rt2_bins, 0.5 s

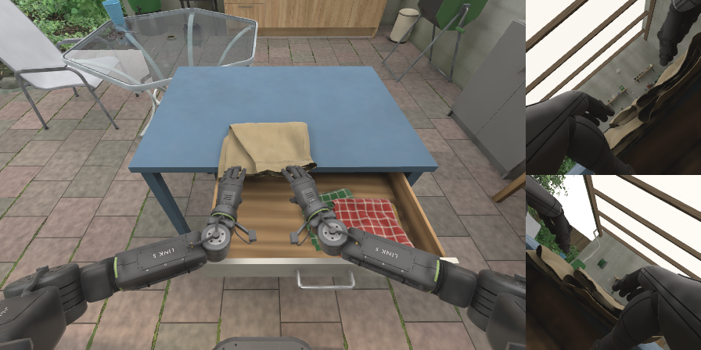R 536 -76 806, 71 28 -64, 59 24 77, 80, tips 13 -7 104, 18 85 105, 3 85 105, -10 86 103, -23 86 87. L 540 64 801, 76 -12 -64, -63 10 -77, 80, tips 12 7 104, 18 -85 106, 3 -86 105, -11 -86 102, -23 -84 88. Base. Head 0 50. Camera 130 0 1339, 64 0 -77, 0 -100 0

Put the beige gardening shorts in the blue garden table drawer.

0 133 130 127 130 126 128 34 128 135 129 129 124 129 128 125 128 128 126 128 128 126 129 132 130 127 128 126 130 22 128 122 128 128 129 128 128 130 128 128 129 128 127 129 128 128 128 128 128 128
